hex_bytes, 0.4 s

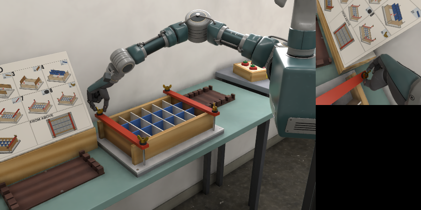R -244 547 1123, -1 100 0, -96 -1 27, 12, tips 13 27 124, 15 66 125, 6 44 74, -10 40 66, -22 39 60. Base. Camera 660, -1 43 90, 100 3 0

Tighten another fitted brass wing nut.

7F68098027FA7FE7C2DBF82C7D2803801843807800800800800800800800800800800800800
